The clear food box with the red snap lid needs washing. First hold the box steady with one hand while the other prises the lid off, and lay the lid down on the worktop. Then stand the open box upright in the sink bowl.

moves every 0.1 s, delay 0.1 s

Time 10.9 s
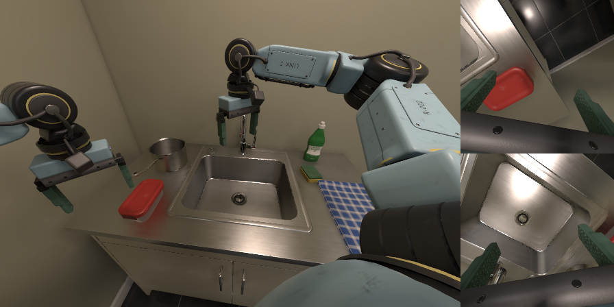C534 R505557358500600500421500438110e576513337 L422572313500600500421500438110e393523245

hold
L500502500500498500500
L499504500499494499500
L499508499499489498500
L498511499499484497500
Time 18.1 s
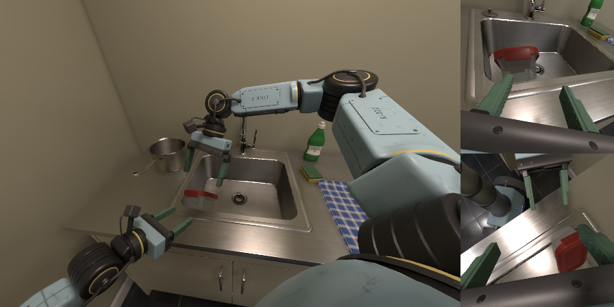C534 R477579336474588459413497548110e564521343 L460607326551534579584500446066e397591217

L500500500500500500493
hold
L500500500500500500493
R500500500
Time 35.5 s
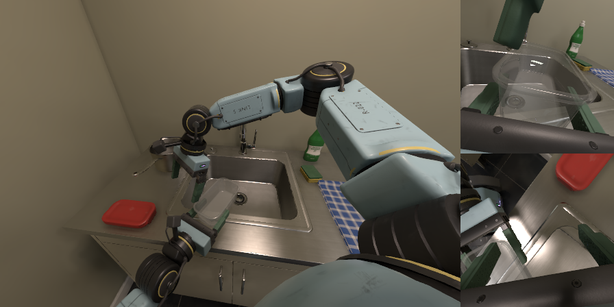C534 R466587334474595484429492570110e553517344 L487603331550506586587500450077e431612216

R552508498504484490500
R537517499503489492500
R519525500501494495500
R507527500
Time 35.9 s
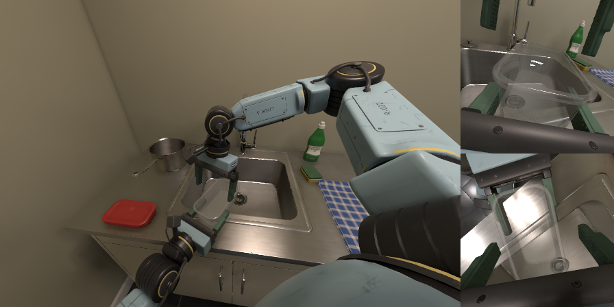C534 R487590333490599487415499552110e565518342 L487604331550506586587500450077e431612216

R502524501
R501515500
R501506500501500500500
hold
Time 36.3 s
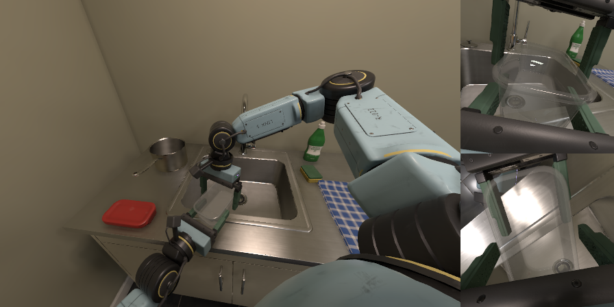C534 R489600333493599486414501550110e564522343 L487604331550506587587500450077e431612216

hold
R500500500500500500476
hold
hold
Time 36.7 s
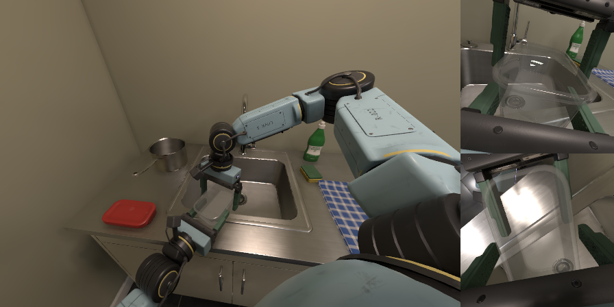C534 R489600333493599487413500550107e564522343 L487604331550506586587500450077e431612216

hold
hold
hold
R500500500500500500494 L500500500500499500533
hold
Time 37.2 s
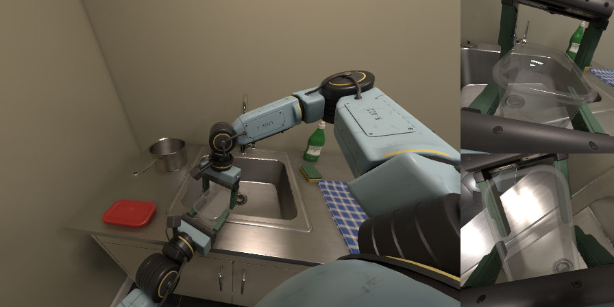C534 R489600333493599487413500550090e564522343 L487604331550506587587500450077e431612216

hold
hold
hold
hold
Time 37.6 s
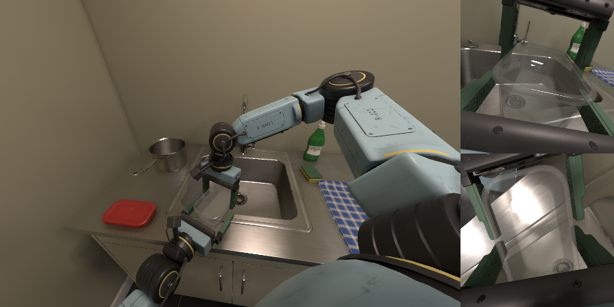C534 R489600333493599487413500550090e564522343 L487604331549506587587500451110e432612215

L499500498
L495500491
L489500482
L483499471
R499500502500501500500e498497500 L478498463e474498465
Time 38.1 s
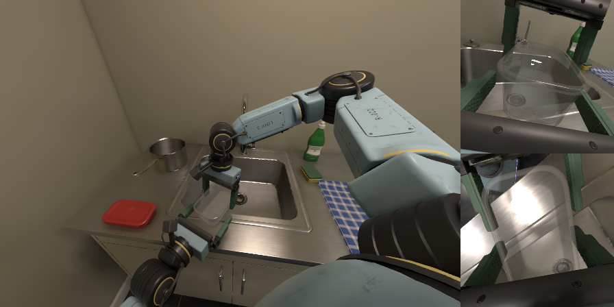C534 R489600333493599487413500550090e564522343 L485603327549506587587500451110e430613211

R498503511500503500500e498498500 L475496458e470494461
R497507522500506500500 L476493458e473492459
R496512535499510500500 L478487462e477491462
R494514546499513501500 L481483468e480490469
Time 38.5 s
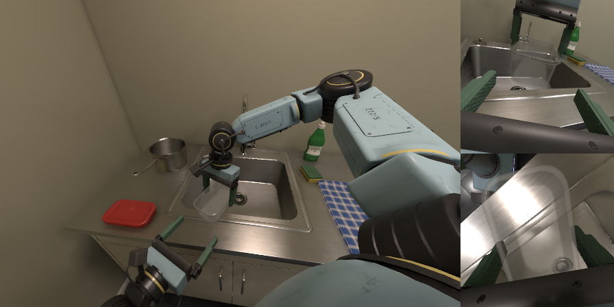C534 R488602338492599487416500554090e563522343 L475602310549506587587500451110e419611195

R493516551500514501500 L486485477e486491478
R493519550500514501500 L492490485e491494486
R494527545500512501500 L497495494e495497494
R495537538501509500500 L499499499e498499499
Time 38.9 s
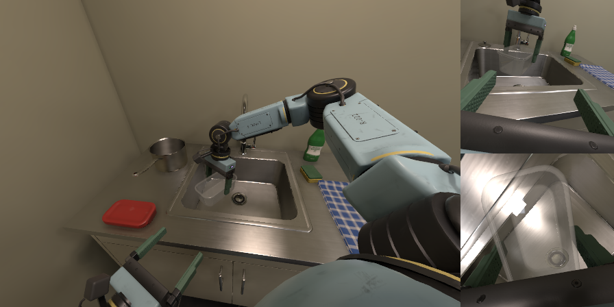C534 R485609359488599487429501570090e558527345 L469596299549506587587500451110e413607184

R497546526501505500500
R498552514
R499554508501501501500
R499554506
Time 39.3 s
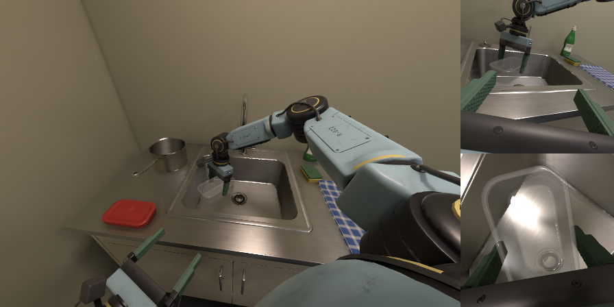C534 R484628371487598488435501576090e549538346 L469595299549506587587500451110e412607184

R499554505500500500500
R499549504
R500539502
R500528501
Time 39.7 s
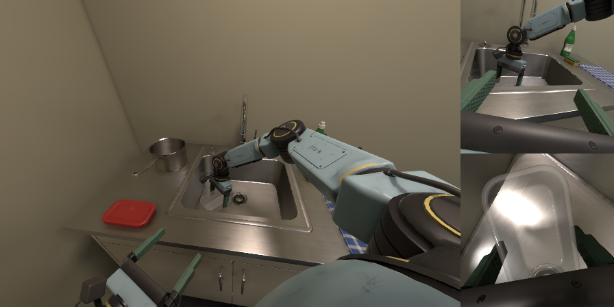C534 R483651373487598488436501576090e541554344 L469595299549506587587500451110e412607184

R500520500
R500514500
R500508500
hold
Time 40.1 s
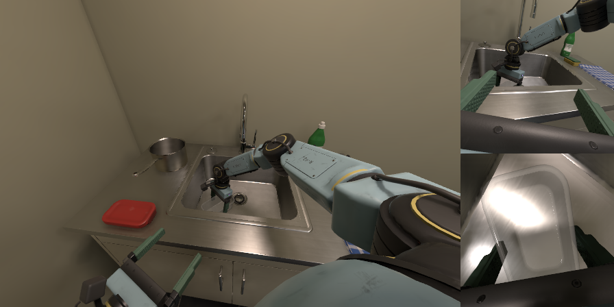C534 R483661373487598488436500576090e537561342 L469595299549506587587500451110e412607184

hold
R500500500500500500520
hold
hold
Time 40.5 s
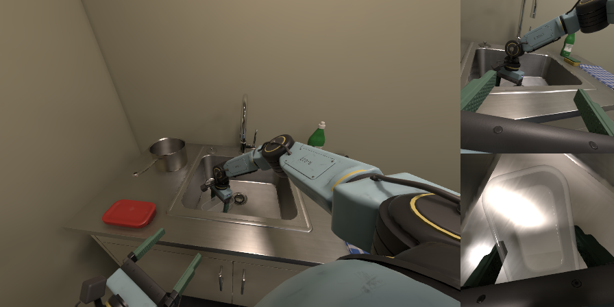C534 R483661373487599489436500576092e537561342 L469595299549506587587500451110e412607184

hold
hold
R500493500
R500484500e505485505
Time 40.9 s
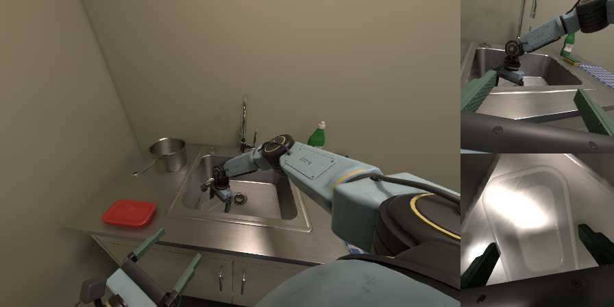C534 R483661373487599489436500576110e537561342 L469595299549506587587500451110e412607184

R499471499e510474507
R499460498
R500452497
R500448495
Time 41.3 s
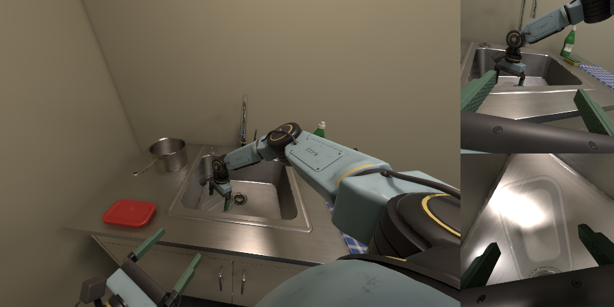C534 R483649373487599489436500576110e541552345 L469595299549506587587500451110e412607184

R499447490
R498448486
R497451482499500500500e515468499
R497455479
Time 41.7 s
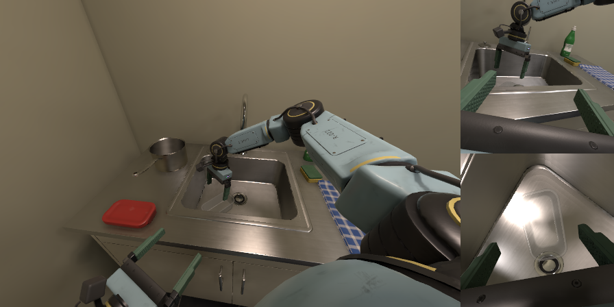C534 R483627369487599489435500576110e549537346 L469595299549506587587500451110e412607184

R497465481
R498476487
R499487493
R500495497
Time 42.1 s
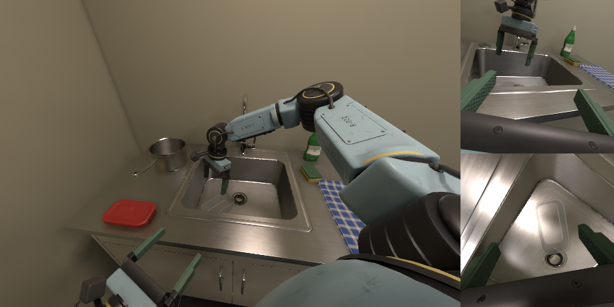C534 R482611362487599489435500576110e554527346 L469595299549506587587500451110e412607184

hold
hold
hold
hold
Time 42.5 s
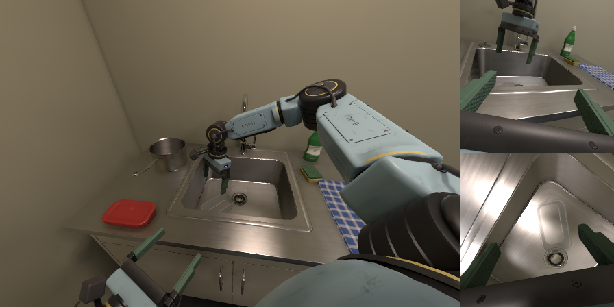C534 R482609361487599489435500576110e555527345 L469595299549506587587500451110e412607184

hold
hold
hold
hold
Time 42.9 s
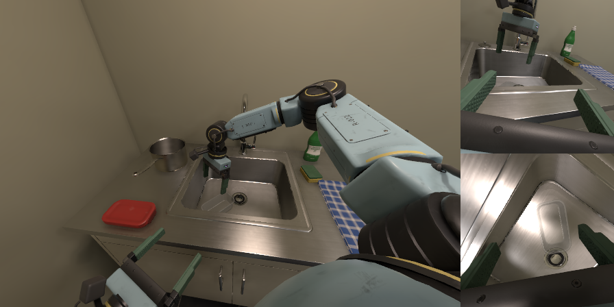C534 R482609361487599489435500576110e555527345 L469595299549506587587500451110e412607184

hold
hold
hold
hold
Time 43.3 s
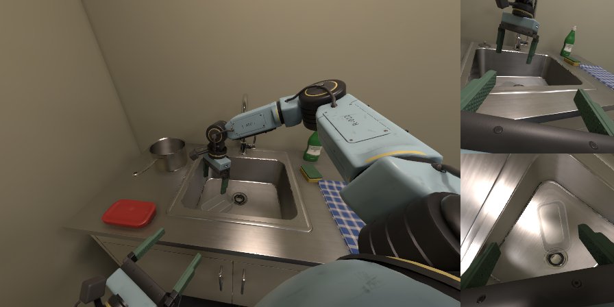C534 R482609361487599489435500576110e555527345 L469595299549506587587500451110e412607184

done
